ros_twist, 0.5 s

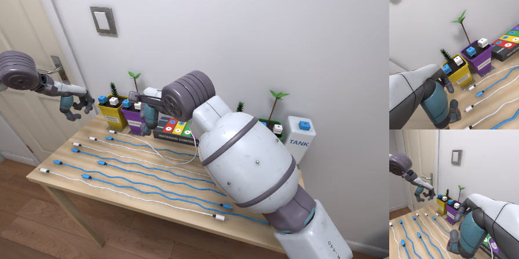R 715 -42 225, -5 45 -89, 88 44 17, 13, tips 24 35 133, 26 81 135, 9 54 93. L 795 283 132, -4 1 -100, -100 7 4, 10, tips 25 -37 133, 26 -80 135, 9 -54 93. Base. Camera 325 -297 578, 74 17 -65, 25 -97 2

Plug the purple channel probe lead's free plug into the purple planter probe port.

right_twist: {linear: {x: 0.009, y: 0.165, z: 0.026}, angular: {x: 0.22, y: 0.15, z: -0.03}}
right_gripper: {position: 0.013}
right_thumb: {thumb_x: 0.000, thumb_y: 0.000, thumb_z: 0.000}
right_index: {index_x: 0.000, index_y: 0.000, index_z: 0.000}
right_middle: {middle_x: 0.000, middle_y: 0.000, middle_z: 0.000}
left_twist: {linear: {x: 0.004, y: 0.020, z: -0.159}, angular: {x: 0.00, y: 0.00, z: 0.00}}
left_gripper: {position: 0.010}
left_thumb: {thumb_x: 0.000, thumb_y: 0.000, thumb_z: 0.000}
left_index: {index_x: 0.000, index_y: 0.000, index_z: 0.000}
left_middle: {middle_x: 0.000, middle_y: 0.000, middle_z: 0.000}
cmd_vel: {linear: {x: 0.000, y: 0.000}, angular: {z: 0.000}}
